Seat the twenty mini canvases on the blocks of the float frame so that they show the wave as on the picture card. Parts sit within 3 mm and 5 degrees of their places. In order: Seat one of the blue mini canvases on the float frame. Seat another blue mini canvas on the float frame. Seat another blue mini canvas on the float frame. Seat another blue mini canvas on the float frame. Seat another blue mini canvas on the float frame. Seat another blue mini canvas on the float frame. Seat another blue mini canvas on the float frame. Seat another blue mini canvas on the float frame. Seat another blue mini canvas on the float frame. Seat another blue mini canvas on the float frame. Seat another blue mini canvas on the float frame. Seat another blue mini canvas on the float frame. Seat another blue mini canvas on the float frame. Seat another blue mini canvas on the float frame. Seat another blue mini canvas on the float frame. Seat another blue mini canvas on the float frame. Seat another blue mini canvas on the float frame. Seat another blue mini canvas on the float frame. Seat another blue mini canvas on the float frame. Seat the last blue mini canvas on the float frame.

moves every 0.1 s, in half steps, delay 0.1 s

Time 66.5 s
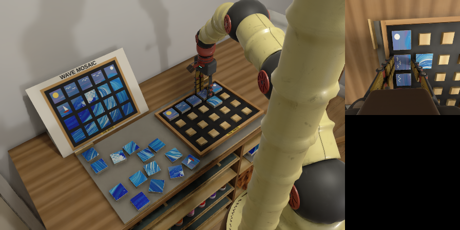C545 R525721509499600500561500421051e542591424

hold
R500496496500500500494
hold
hold
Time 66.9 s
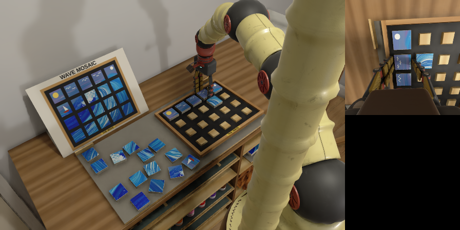C545 R525721509500600500561500421060e542591424

hold
hold
hold
hold
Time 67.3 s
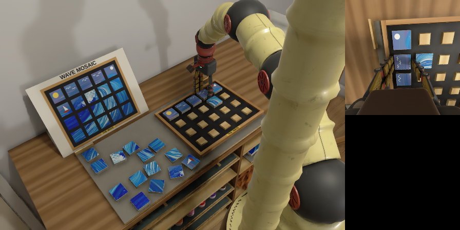C545 R525722509500600500561500421054e542591424

hold
hold
hold
hold
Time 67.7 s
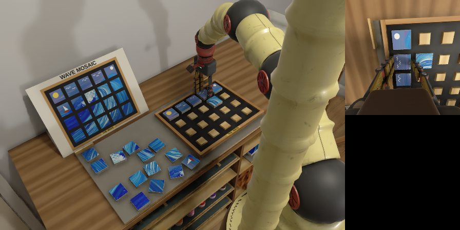C545 R525722509500600500561500421053e542591424

R502480498
R500462498
R499452494
R492458481500500500506
R480468456
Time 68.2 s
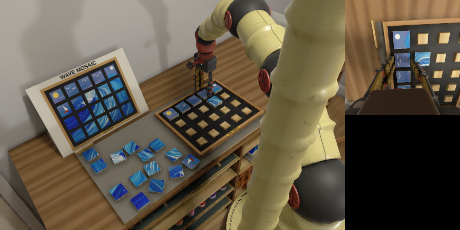C545 R525715508500600500561500421053e542585422

R466472429
R453478401500500500500
R444482384
R439492376
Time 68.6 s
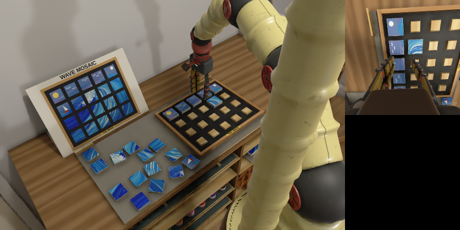C545 R519711496500600501561501421054e539575415

R439496374
R441498374
R441498374
R441498374498498502500
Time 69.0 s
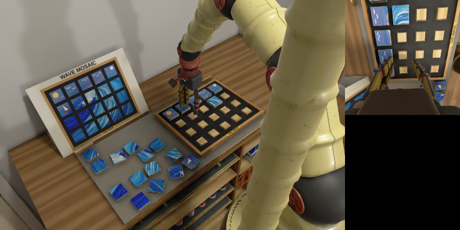C545 R504710468500600501561501421059e530561400

R441498376
R441496376
R441498374
R441498374
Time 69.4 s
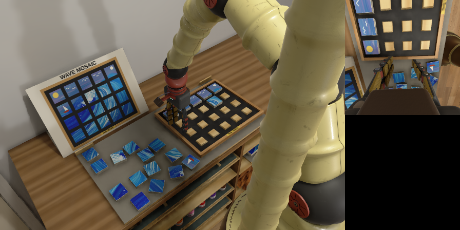C545 R494710446500600501562501421059e525556390

R443498374
R441496376
R441498376
R441498376
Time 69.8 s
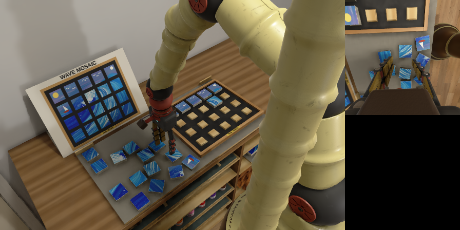C545 R481710421500600501562501421059e517551377

R441500374
R439502376
R443510378
R450520393
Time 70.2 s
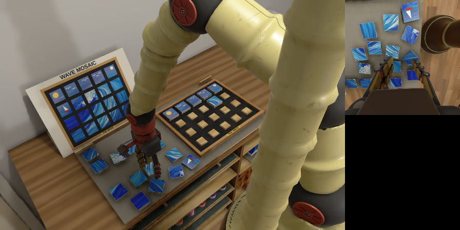C545 R467711393500600501562501421059e507549361

R460526414
R475524445
R486516473
R497506492
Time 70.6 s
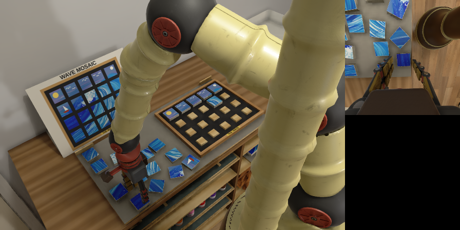C545 R460716378501600501562501421059e501552356

hold
hold
hold
R500498498
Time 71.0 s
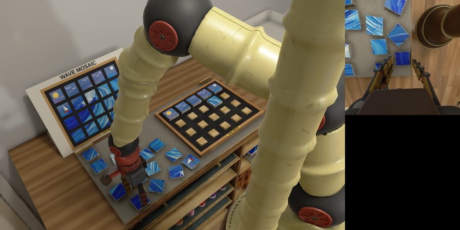C545 R460717377500600500562500421059e500553356

hold
hold
R502498500
Re487498511
hold
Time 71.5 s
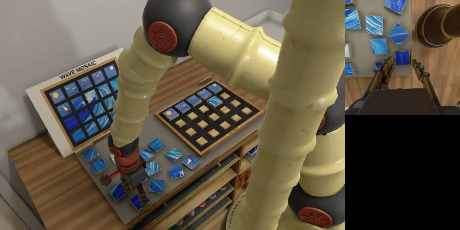C545 R459717377500600500562500421059e500553356

hold
hold
R506508499500498500500
R508520501
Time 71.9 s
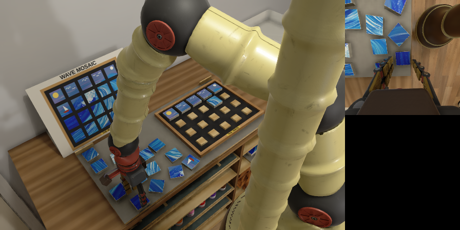C545 R459717377500600500562500421059e499553356

R508528501
R504526500
R504522498
R502514498
